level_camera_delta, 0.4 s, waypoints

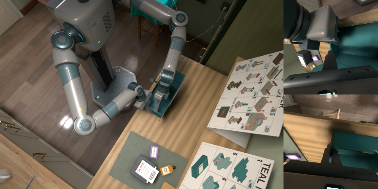R 55 1123 313, 40 87 -27, 53 2 85, 9. L 81 1059 301, -19 84 -51, 46 53 71, 0. Base. Camera 2053, -1 93 36, 100 1 0

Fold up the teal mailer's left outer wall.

R500514501498500503499 L502534501504500497500 B500500500
